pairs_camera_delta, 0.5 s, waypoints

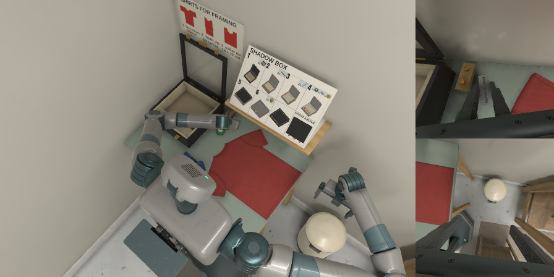R 523 284 1271, 9 50 86, 78 51 -37, 128. L 153 -102 1782, 31 -7 95, 90 33 -27, 27. Base. Camera 1565, -9 -49 -87

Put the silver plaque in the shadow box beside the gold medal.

R: position x=+0 y=+0 z=+0 | L: position x=-65 y=+20 z=-63 rotation rx=-0.8 ry=-3.9 rz=-6.9 grip=-27 | base forward=+0 left=+0 turn_left=+0.0
